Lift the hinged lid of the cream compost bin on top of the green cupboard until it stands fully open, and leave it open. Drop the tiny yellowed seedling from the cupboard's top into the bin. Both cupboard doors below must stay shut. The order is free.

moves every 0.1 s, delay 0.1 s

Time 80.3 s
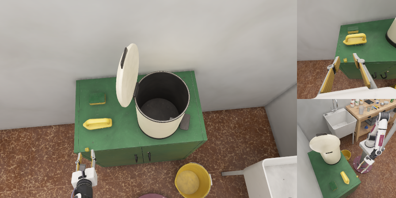C568 R423784288480563575596499527050

R492522494496498500500
hold
hold
hold
R500500500
hold
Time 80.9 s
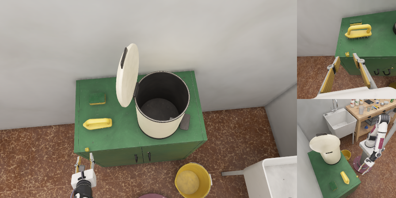C568 R421792286478566572596500529050

R499506503
R498516508500501500500
R495526516499502500492
R493533524
R492533527500501500484
R494528525
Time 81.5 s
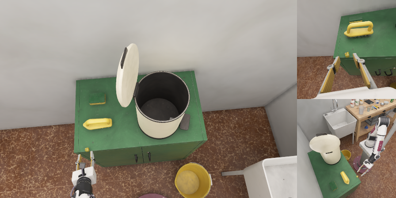C568 R419798290479567572596500528050

R495519519500500501481
R497513514
R497508509500500500500
hold
hold
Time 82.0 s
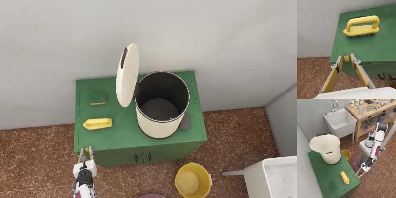C568 R417807298479567572596501527031

R500500500
R500500500500500500486
hold
hold
hold
hold
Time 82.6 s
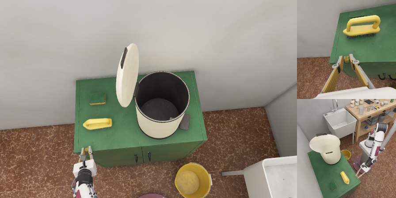C568 R417807299480567572596500527019

hold
R500494500
R500484500
R500471500
R500461500
